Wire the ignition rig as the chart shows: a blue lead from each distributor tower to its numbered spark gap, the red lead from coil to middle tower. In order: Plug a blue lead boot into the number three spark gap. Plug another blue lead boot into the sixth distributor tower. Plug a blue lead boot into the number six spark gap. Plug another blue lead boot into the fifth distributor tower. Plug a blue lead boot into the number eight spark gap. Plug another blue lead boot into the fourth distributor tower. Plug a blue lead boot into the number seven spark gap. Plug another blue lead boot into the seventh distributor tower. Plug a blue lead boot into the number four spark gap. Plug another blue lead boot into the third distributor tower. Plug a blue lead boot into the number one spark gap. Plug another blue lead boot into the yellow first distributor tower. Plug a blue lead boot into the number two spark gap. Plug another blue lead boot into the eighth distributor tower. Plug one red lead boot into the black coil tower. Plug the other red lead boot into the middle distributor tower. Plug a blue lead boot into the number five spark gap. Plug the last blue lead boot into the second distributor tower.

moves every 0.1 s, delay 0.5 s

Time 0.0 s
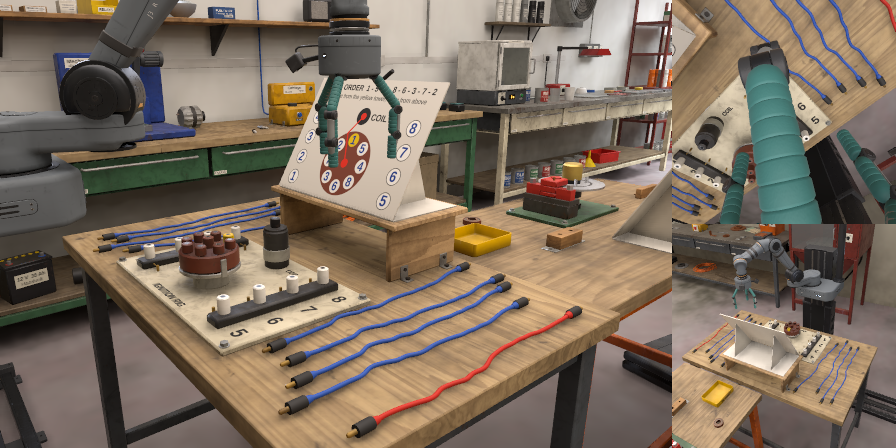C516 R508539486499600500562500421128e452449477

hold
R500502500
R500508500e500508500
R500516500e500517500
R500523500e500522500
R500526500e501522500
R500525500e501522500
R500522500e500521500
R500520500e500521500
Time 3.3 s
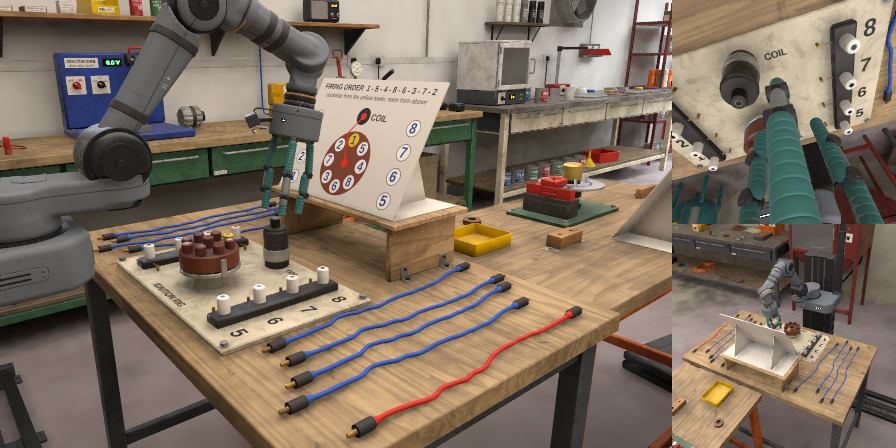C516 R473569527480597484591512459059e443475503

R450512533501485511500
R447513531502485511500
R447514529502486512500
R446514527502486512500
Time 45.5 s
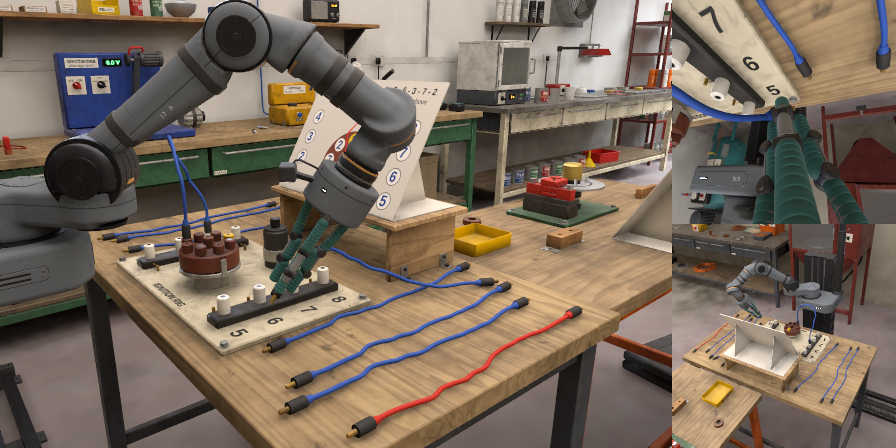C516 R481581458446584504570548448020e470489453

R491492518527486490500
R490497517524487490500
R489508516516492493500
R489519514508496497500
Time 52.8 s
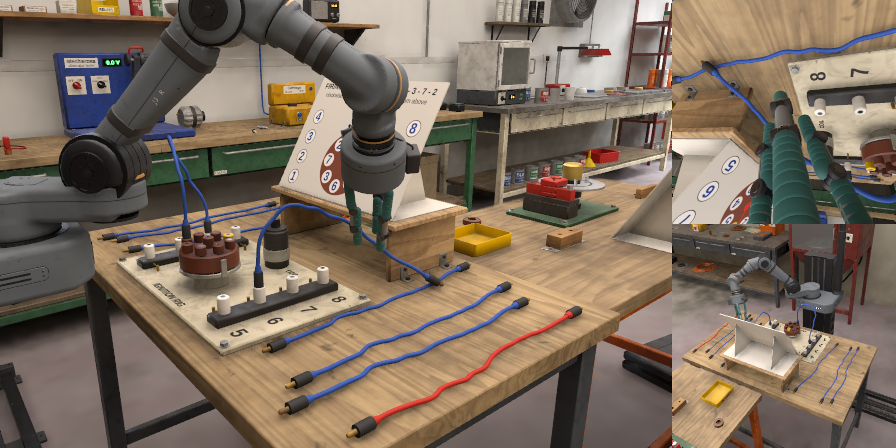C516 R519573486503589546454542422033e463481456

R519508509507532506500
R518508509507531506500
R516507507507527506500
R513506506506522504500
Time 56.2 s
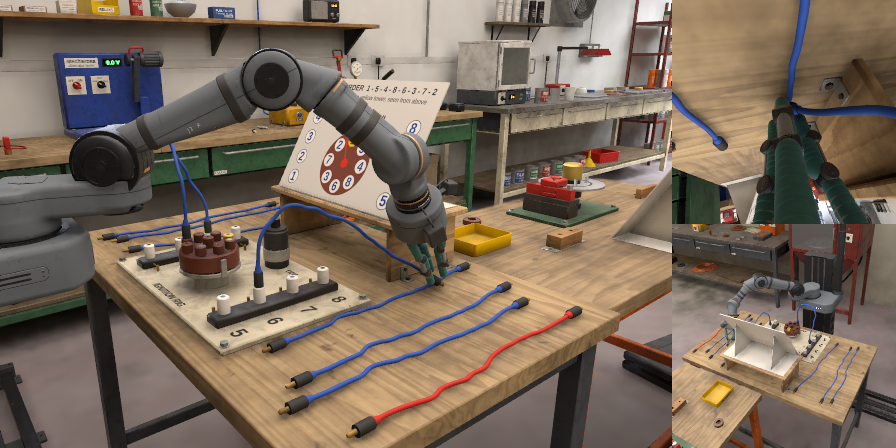C516 R550600511528585545405520522018e479504475

R501484499
R501488498500500500500
hold
R500498500
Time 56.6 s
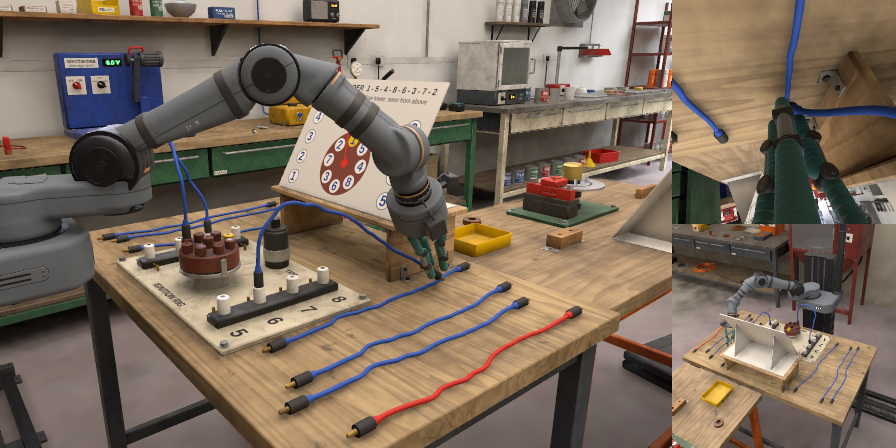C516 R550596510528585544405521522018e478502475

hold
R500500500
hold
hold
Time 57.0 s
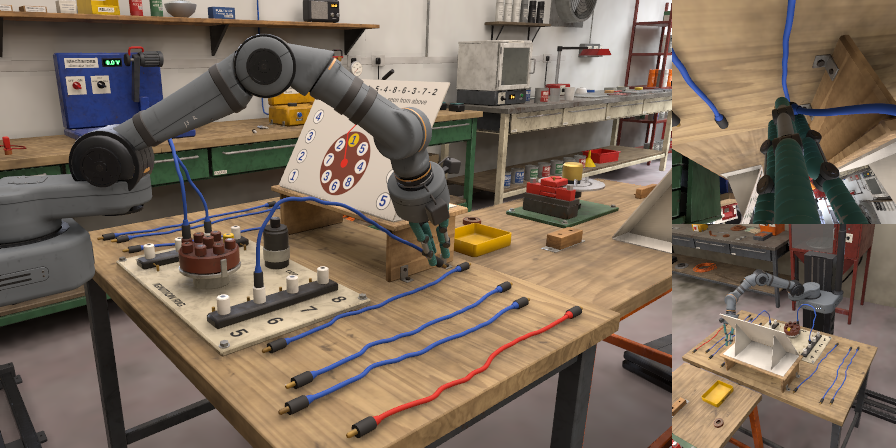C516 R551589510529585544405521522018e476499474

hold
hold
hold
hold
hold
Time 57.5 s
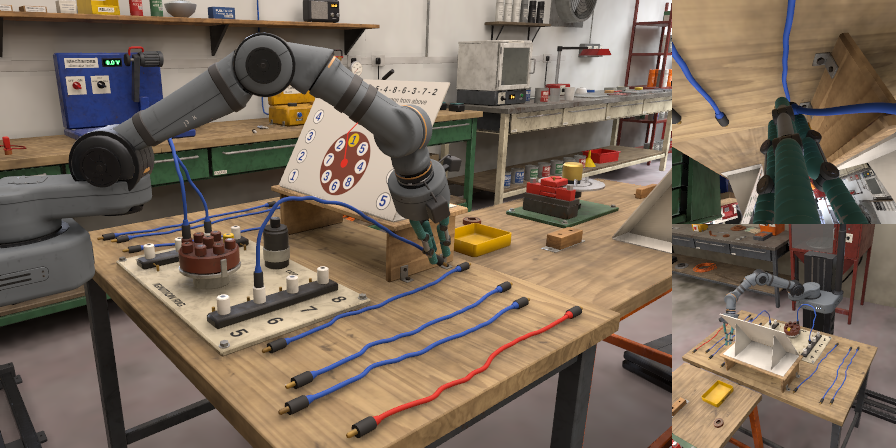C516 R551589510528585544405521522018e476499474

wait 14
R489494491497499503500
R476487481495497506500
R463480474493495510500
R453478473491493513500
R446479479490492515500
R441480487490492515500
R438482495490492516500
R438485501491492516500
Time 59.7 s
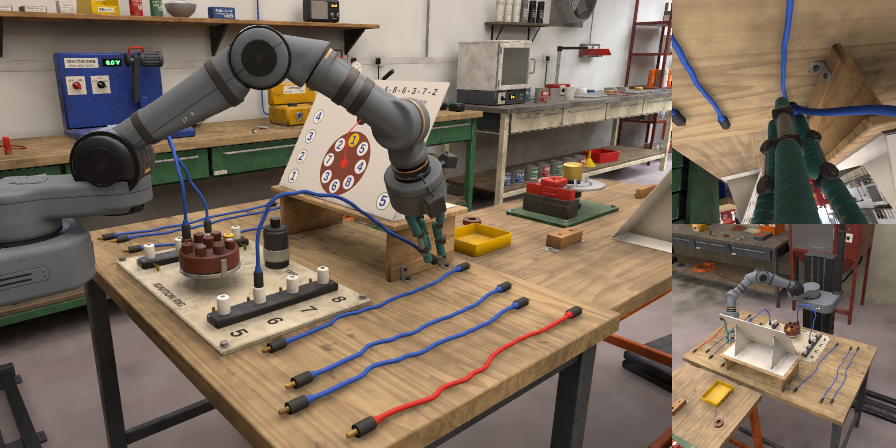C516 R546586506525587542404518519018e474495473

R438487506491492516500
R437488511492492515500
R437488513493492515500
R438488513493493515500
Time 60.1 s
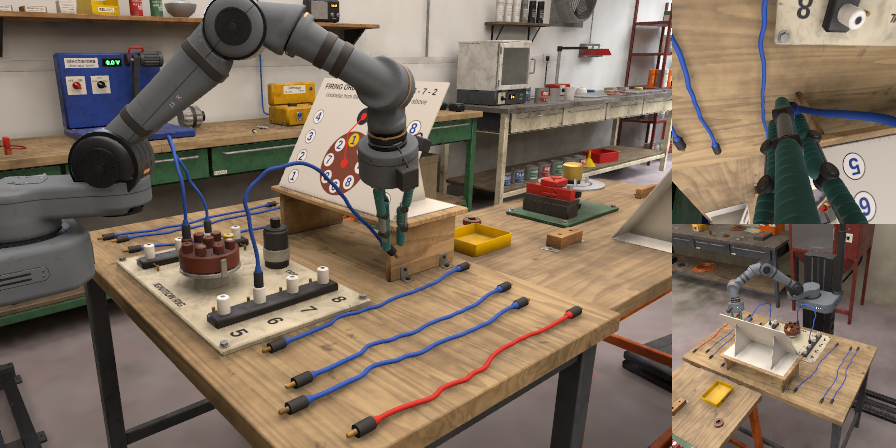C516 R524576496504595531400502508018e465484472

R438489512493493516500
R438489513494493516500
R439490512494493515500
R439492510495494515500
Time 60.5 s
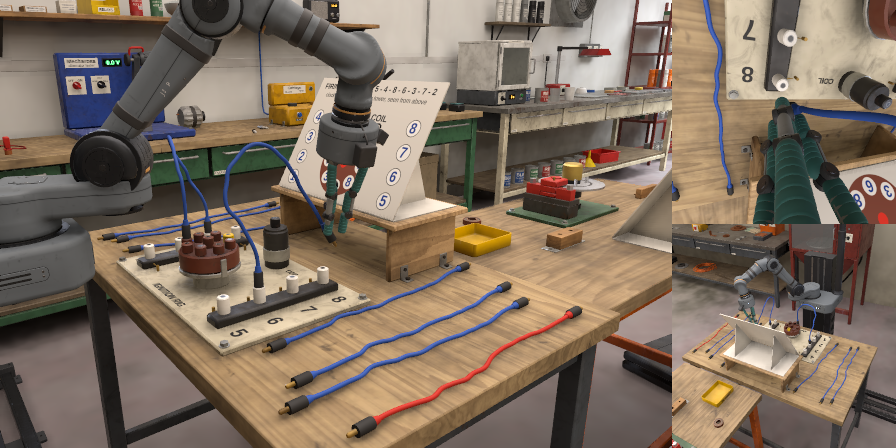C516 R497570498482597518402482498018e456477478

R440498507497496513500e486494507
R444504503498498511500
R453508500499499508500
R464509500500500505500
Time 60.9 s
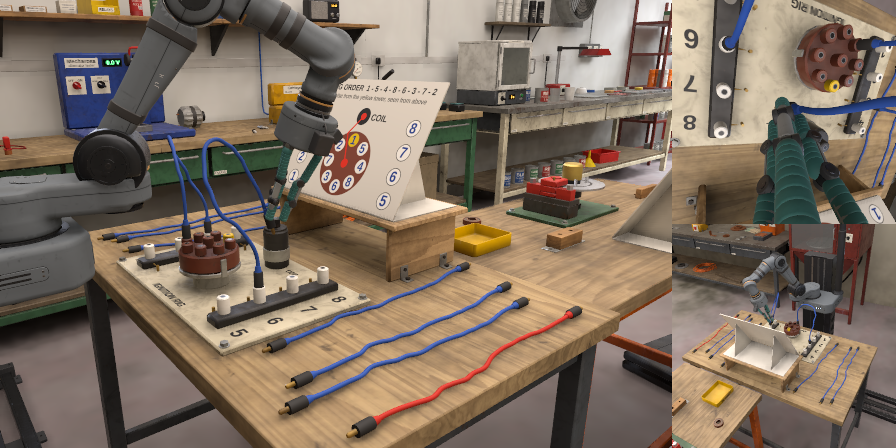C516 R471565504461592506408461491018e447473485

R476509500
R487507500500500501500
R495504500
hold
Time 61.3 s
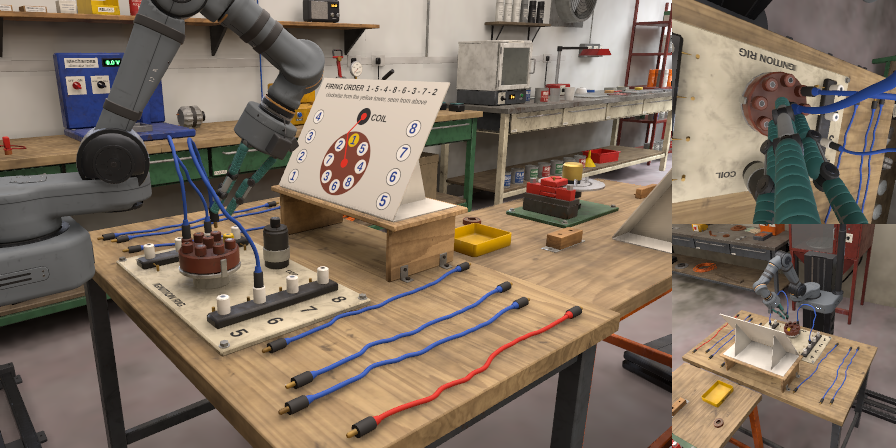C516 R445564506445583498417445488018e440470489

hold
hold
hold
R501501500
